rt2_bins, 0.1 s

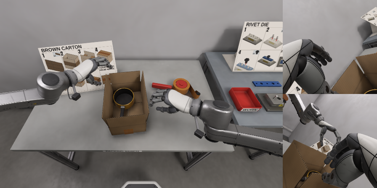R 455 -63 1015, 31 55 -78, 38 68 63, 19, tips 16 33 134, 25 69 135, 6 69 135, -11 69 132. L 609 175 1047, 46 -38 -81, -65 47 -59, 77, tips 11 -4 134, 24 -98 136, 7 -97 135, -12 -98 132. Base. Head 0 52. Camera 130 0 1510, 62 0 -79, 0 -100 0

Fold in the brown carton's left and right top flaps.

0 119 134 123 127 129 116 216 128 128 128 127 129 128 128 128 128 128 128 128 133 123 126 132 138 137 22 128 131 128 128 126 128 128 125 128 128 125 128 128 128 128 128 128
